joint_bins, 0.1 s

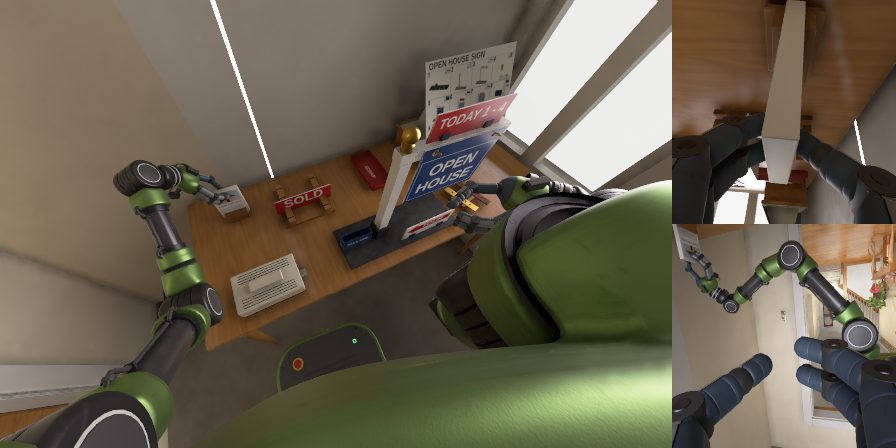R joints 80 15 140 114 -108 -119, 248 -324 1076, 18 97 -16, -98 19 1, 16, tips 0 -17 145, 12 16 146, -12 16 146. L joints 8 31 90 31 -81 -167, 687 172 830, 0 -57 -82, 100 2 -1, 11, tips 0 13 145, 12 -15 147, -12 -15 147. Torso joints 428. Base. Camera 98 -24 1420, 50 -18 -85, -34 -94 0

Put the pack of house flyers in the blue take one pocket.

128 128 128 128 128 128 33 128 128 128 128 128 128 128 128 128 128 130 130 128 125 130 0 128 128 128 128 128 128 128 128 128 128 128 128 128
